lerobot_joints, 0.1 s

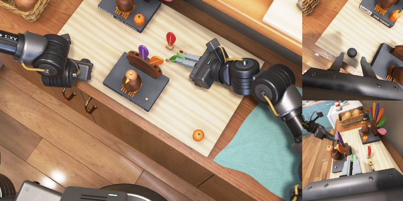R joints 66 26 -68 91 -47 1 -116, 589 14 175, 17 82 -55, 98 -20 0, 5. L joints 94 43 -124 123 -57 -42 -9, 504 304 69, 47 6 -88, 14 -99 0, 50. Torso joints 753. Camera 137 -52 1278, 27 9 -96, 35 -93 1
{"right_j1.pos": 65.8, "right_j2.pos": 26.2, "right_j3.pos": -68.2, "right_j4.pos": 90.9, "right_j5.pos": -47.5, "right_j6.pos": 0.6, "right_j7.pos": -116.3, "right_grip.pos": 5, "left_j1.pos": 94.3, "left_j2.pos": 42.5, "left_j3.pos": -124.2, "left_j4.pos": 122.6, "left_j5.pos": -56.9, "left_j6.pos": -41.7, "left_j7.pos": -8.6, "left_grip.pos": 46, "t1.pos": 752.8}

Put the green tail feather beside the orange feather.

{"right_j1.pos": 58.6, "right_j2.pos": 30.5, "right_j3.pos": -64.9, "right_j4.pos": 98.3, "right_j5.pos": -39.8, "right_j6.pos": 1.2, "right_j7.pos": -118.5, "right_grip.pos": 0, "left_j1.pos": 94.3, "left_j2.pos": 42.6, "left_j3.pos": -124.2, "left_j4.pos": 122.5, "left_j5.pos": -56.8, "left_j6.pos": -41.7, "left_j7.pos": -8.6, "left_grip.pos": 46, "t1.pos": 752.9}
